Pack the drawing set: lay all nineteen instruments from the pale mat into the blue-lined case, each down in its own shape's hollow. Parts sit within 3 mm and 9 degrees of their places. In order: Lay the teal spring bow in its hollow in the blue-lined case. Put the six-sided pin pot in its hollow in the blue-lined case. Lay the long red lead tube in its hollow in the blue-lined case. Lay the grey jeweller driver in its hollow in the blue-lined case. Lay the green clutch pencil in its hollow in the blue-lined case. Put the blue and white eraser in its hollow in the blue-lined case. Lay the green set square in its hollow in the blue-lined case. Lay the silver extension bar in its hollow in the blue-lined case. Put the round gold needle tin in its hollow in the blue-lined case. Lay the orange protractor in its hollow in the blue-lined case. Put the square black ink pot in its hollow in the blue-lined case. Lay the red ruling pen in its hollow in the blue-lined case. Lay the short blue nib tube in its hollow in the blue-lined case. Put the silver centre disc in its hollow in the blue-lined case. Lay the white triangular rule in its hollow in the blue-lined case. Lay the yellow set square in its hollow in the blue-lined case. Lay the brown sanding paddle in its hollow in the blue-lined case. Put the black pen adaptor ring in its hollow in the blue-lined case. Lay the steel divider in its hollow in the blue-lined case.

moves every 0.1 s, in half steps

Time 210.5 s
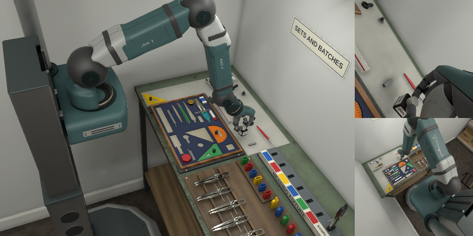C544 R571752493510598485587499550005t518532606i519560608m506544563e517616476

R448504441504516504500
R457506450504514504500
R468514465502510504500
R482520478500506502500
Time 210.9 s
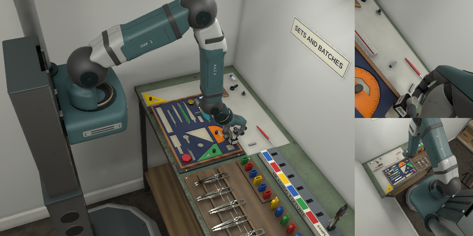C544 R561753483506599487591500540005t518532606i519560608m506544563e517614471

R491516489
hold
hold
hold
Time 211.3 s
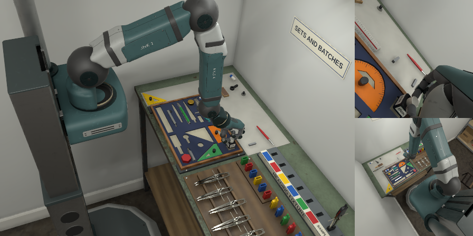C544 R560755481506599487592500540005t518532606i519560608m506544563e518616470

R500502500500500498500
R500502498500500496500
R500502498499500494500
R500504500499498494500
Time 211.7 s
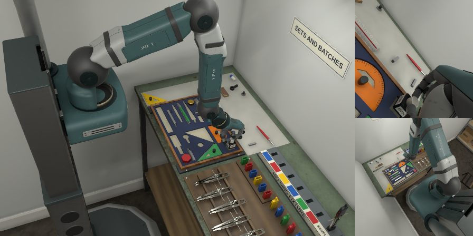C544 R560756481508599487592498540005t518532606i519560608m506544563e519616470

R498510500
R498516500t500502499i500496498m500501500
R500512500t500501500i500499500m500501500
Rt500499500i500501500m500499500
